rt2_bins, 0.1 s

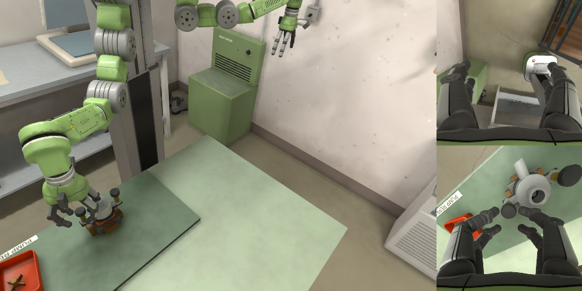R 293 -598 121, 0 0 -100, 69 72 0, 32, tips 18 -24 146, 18 24 146, -18 24 147, -18 -24 147. L 418 473 287, 0 0 -100, 0 -100 0, 126, tips 18 74 147, 18 -74 147, -18 -74 147, -18 74 147. Base. Camera 775 -781 745, -35 67 -65, 85 52 8

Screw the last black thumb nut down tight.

0 128 128 128 128 127 130 191 128 128 128 128 128 128 128 128 128 128 128 128 128 128 128 128 128 128 0 128 128 128 128 128 128 128 128 128 128 128 128 128 128 128
